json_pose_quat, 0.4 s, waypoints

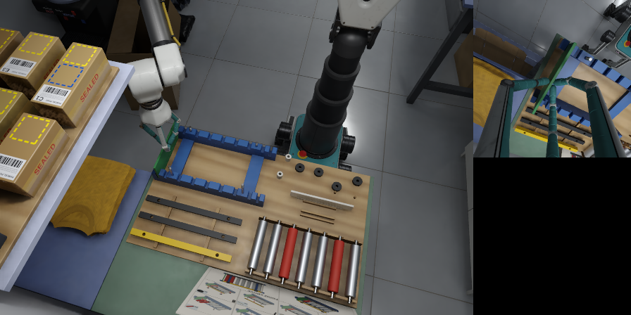R 446 -484 872, 0 0 -100, 3 100 0, 8, tips 0 -13 197, 7 6 197, -6 6 197. Base. Camera 921 -117 1765, -47 -14 -87, -26 96 -2
{"arm": {"position": [0.446, -0.484, 0.872], "rotation": [0.001, 0.013, 1.000, 0.002], "gripper": 0.008, "thumb": [0.000, -0.013, 0.197], "index": [0.007, 0.006, 0.197], "middle": [-0.006, 0.006, 0.197]}, "base": [0.000, 0.000, 0.000]}

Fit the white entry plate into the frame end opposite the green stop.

{"arm": {"position": [0.448, -0.455, 0.900], "rotation": [0.001, 0.058, 0.998, 0.003], "gripper": 0.034, "thumb": [0.000, -0.025, 0.199], "index": [0.020, 0.012, 0.199], "middle": [-0.020, 0.012, 0.199]}}
